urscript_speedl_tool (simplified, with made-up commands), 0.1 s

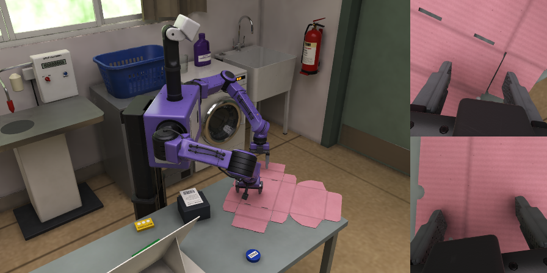R 181 1069 1379, 6 86 50, 99 0 -13, 94. L 252 1046 1554, -2 97 -24, -99 1 12, 70. Base. Camera 1889, -1 49 87, 100 3 0

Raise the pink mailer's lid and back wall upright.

right: speedl(in_tool([0.000, 0.000, 0.000, 0.00, 0.00, 0.00]), a=5)
right: rq_move(0)
left: speedl(in_tool([0.025, -0.079, -0.017, -0.07, 0.15, -0.51]), a=5)
left: rq_move(65)
set_base([0.000, 0.000, 0.00])
